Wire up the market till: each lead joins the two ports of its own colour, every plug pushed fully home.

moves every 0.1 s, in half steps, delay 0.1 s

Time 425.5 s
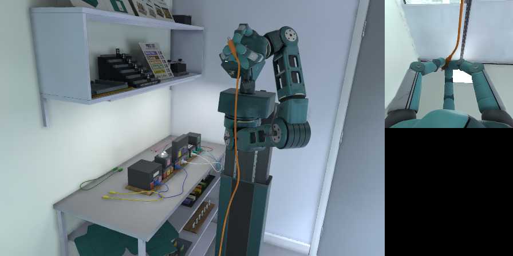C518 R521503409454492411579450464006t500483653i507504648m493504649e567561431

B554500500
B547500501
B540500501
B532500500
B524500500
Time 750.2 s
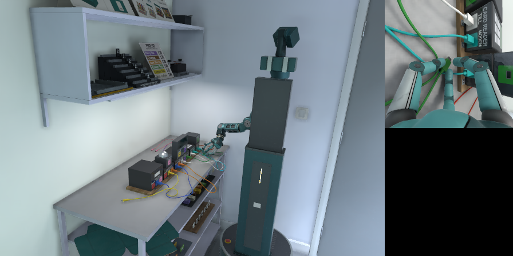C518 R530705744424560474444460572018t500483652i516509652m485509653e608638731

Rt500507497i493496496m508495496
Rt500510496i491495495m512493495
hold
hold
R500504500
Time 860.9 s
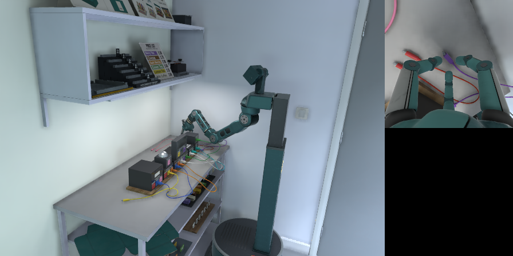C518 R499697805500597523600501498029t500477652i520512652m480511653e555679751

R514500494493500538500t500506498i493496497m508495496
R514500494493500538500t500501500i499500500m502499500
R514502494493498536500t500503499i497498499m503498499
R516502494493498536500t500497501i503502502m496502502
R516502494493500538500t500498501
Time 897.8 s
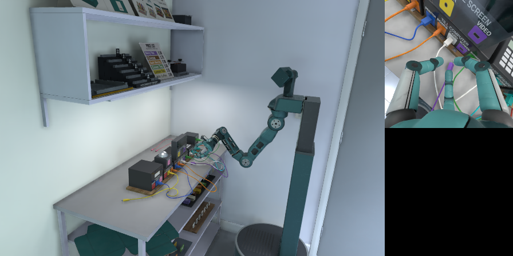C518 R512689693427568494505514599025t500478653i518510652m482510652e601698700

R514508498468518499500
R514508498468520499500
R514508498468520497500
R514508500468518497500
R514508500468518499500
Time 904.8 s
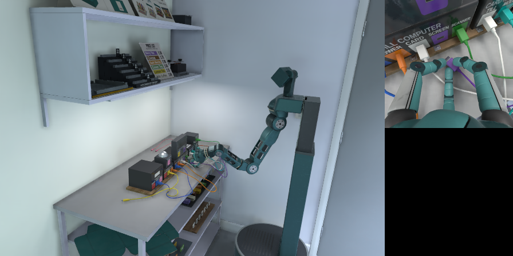C518 R504703693452571552588535532016t500483652i516509653m487507651e604700680

Rm493504502
Rm493504502
Rm493504502
hold
R502500500t500499500i501501500m492504502
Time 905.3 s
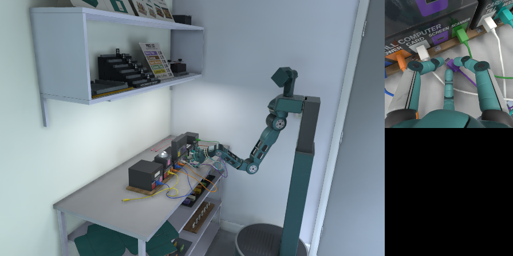C518 R504703693452571552588535532022t500480653i518510652m484509652e604700680

R502494500
R502488500t500497500i502501501m491505502
R500476500t500497500i502501500m492505501
R500468498i502501500
R500476500m498501500
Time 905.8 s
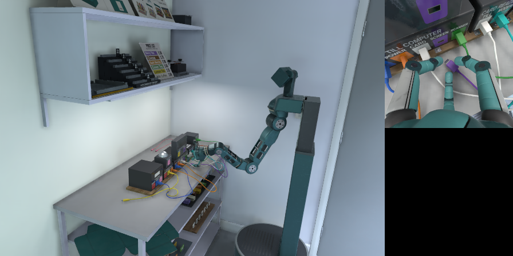C518 R505699693453571552588535532033t500477653i520511653m475514653e603699680

Rm504498499
Rm505497499
hold
hold
hold
R506492504508486496500
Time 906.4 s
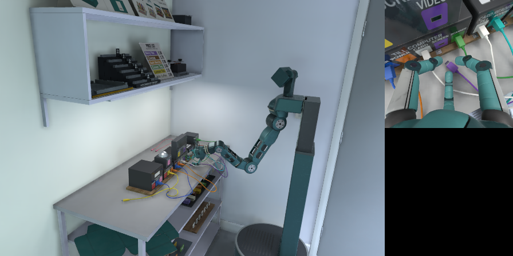C518 R505697693452571552588535532031t500476653i520512652m478513653e602699680

R510486510514472494500
R510488508516468494500
R506490504518468494500
R502492498518468492500
R498492496518468492500
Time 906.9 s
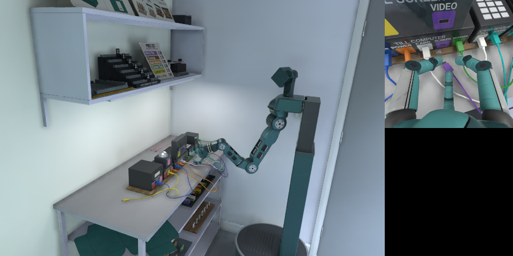C518 R506694694444567549579526555031t500476653i520512652m479512653e605700683

R498494496516466494500
R498494498516466494500
R498494498516468494500
R498492496516468494500
R498494496518466494500
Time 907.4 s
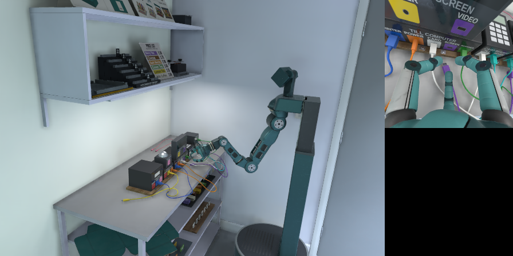C518 R505693693434563540559510580031t500476653i520512652m479512653e604700686

R498494496518466494500
R498494498516468494500
R498494498516468494500
R498496496516466494500
R498494496516466494500
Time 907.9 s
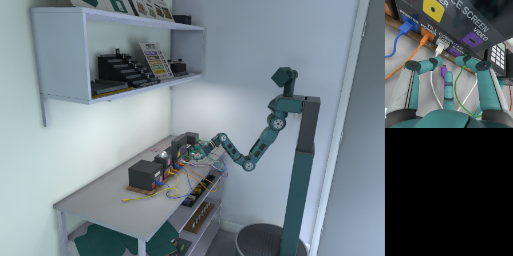C518 R505691691425561527527492596031t500476653i520512652m479512653e601698690

R498494498516468494500
R498496498516468494500
R498498498516466494500
R498498498516466496500
R498502496516468496500
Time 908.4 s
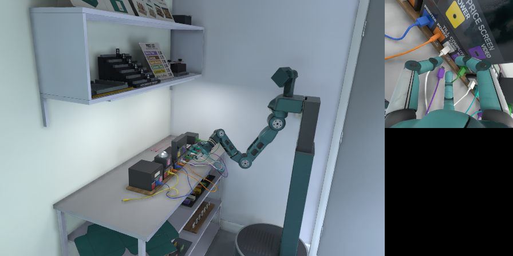C518 R504690690422561513498477597031t500476653i520512652m479512653e596696694

R498506496516468494500
R498516498518468494500
R496524498516470494500
R498518498510482496500
R500506500504494498500
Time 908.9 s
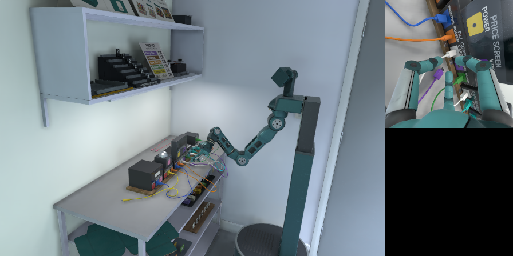C518 R504693689423564499468463587031t500476653i520512652m479512653e592693696

hold
hold
R504506514490500500500
R506512528482502498500
R507516534480502498500
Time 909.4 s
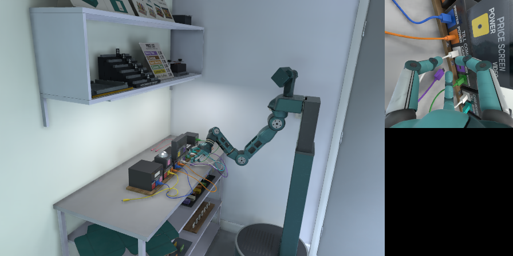C518 R504694690424564496465464587031t500476653i520512652m479512653e592693697

R509518532480500498500
R506524520488500498500
R502530510
R502530502
R500524500
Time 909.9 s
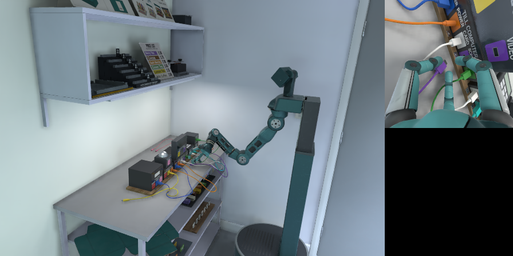C518 R505700696425565488466476591031t500476653i520512652m479512652e596694702

R500516500
R500510500
hold
hold
Rt500504500i498499500m501499501
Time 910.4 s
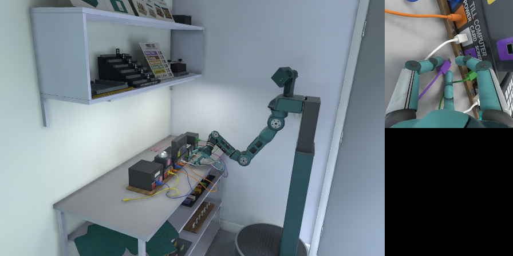C518 R506704696425565489466476591030t500476653i520512652m480511652e597695701

Rt500506500i496498500m503498501
R500502500t500506500i496498500m503498501
R500502500i496497500m504498500
Rt500503499i497498499m504498499
Rt500507497i493496497m509495496
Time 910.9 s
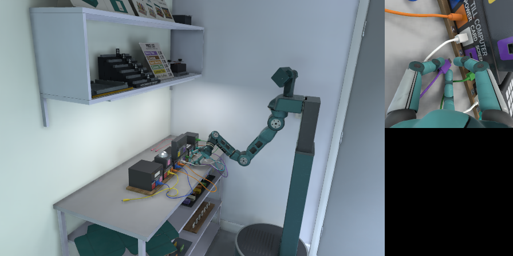C518 R506704696425565489466476591021t500482653i517510653m483510653e597695701

Rt500510495i491495495m511493494
Rt500507497i496498498m507496496
Rt500505498i500500501m506497497
R500500500
R500502500i502501501
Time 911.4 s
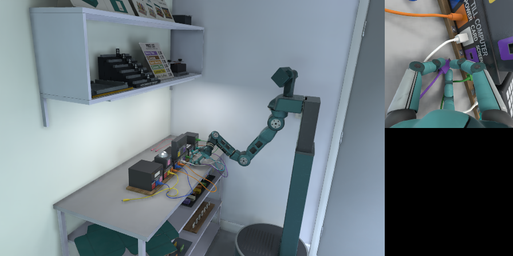C518 R506704696425565489466476591015t500483652i510506649m484509653e597696701

hold
R502502500
hold
hold
R500502500
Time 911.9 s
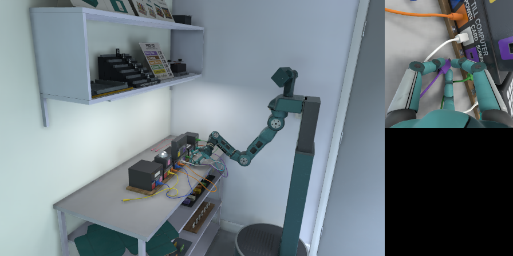C518 R506704696425565489466476591016t500482653i511507650m484509652e598696701

hold
R500496500t500506497i499499499m507496497
R500490500t500507497i497498498m508495496
R496478500i499499499m507496497
R492470502t500505499i501500501m506497498
R490464502t500505498
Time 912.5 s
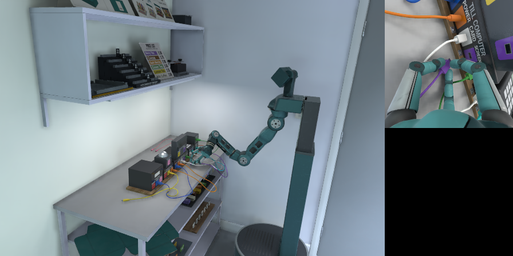C518 R506702696425565489466476591014t500483652i510506649m484509652e597695702

R490466502
R494478500
hold
hold
hold
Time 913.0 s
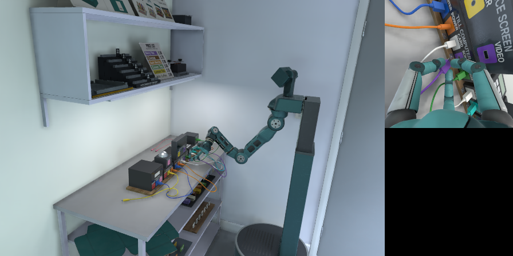C518 R504696696425565489466476591016t500483653i511506651m483510653e593692703

R506474494506514498500
R512452488512528496500
R510460488514534494500
R504482490514534492500
R500494494516534492500
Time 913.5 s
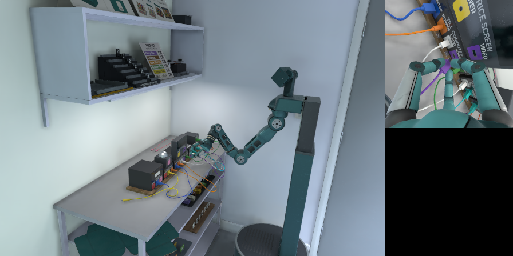C518 R506688695427568509483469594016t500483653i511506651m483510653e590692698

R498500496516534492500
R492504496514534494500
R484510498514534496500
R470530500514534498500
R460546501512530498500t500505498m507496497
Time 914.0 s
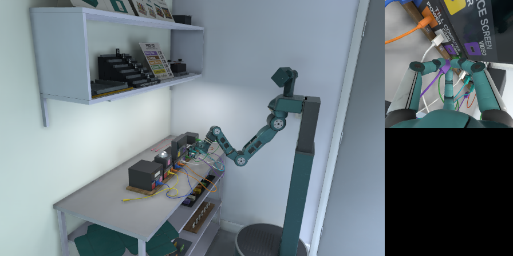C518 R502691695441568544514455588016t500483653i511506651m483510653e587690687

R472534502508518500500t500506498i499499499m508495496
Rt500507498i498499499m509495496
R500502502i499499499m508495496
Rt500505498i501500500m507496497
Ri502501501m506497498
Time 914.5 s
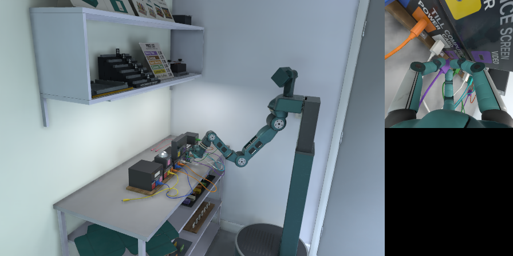C518 R499696696445566551521452585014t500483653i510506650m483510653e587689684

R498502500
R490502502504498502500
R486500506506496504500t500504498
R488500506
R492500504
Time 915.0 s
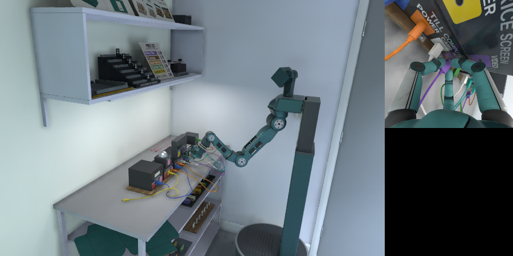C518 R497696696443564551521450584016t500483653i511507651m483510653e587689685

R494500502
R494500500
R496500498
R496500498502496500500
R498500500502488502500
